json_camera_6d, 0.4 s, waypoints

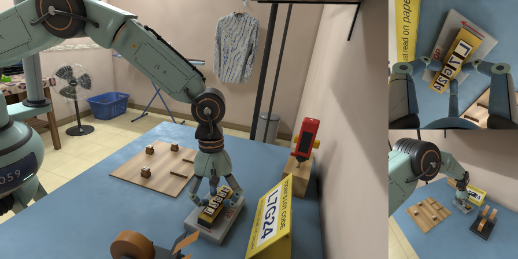R 52 185 592, 8 94 32, -85 -11 51, 38, tips 0 -32 133, 21 13 131, -21 13 131. Base. Camera 442, 5 -91 -40
{"arm": {"position": [0.052, 0.185, 0.592], "rotation": [-0.519, 0.316, -0.795, -0.851, -0.106, 0.514], "gripper": 0.038, "thumb": [0.000, -0.032, 0.133], "index": [0.021, 0.013, 0.131], "middle": [-0.021, 0.013, 0.131]}, "base": [0.000, 0.000, 0.000]}

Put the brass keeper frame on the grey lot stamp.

{"arm": {"position": [0.052, 0.183, 0.591], "rotation": [-0.519, 0.317, -0.794, -0.851, -0.107, 0.513], "gripper": 0.057, "thumb": [0.000, -0.036, 0.137], "index": [0.033, 0.019, 0.139], "middle": [-0.033, 0.019, 0.138]}, "base": [0.000, 0.000, 0.000]}
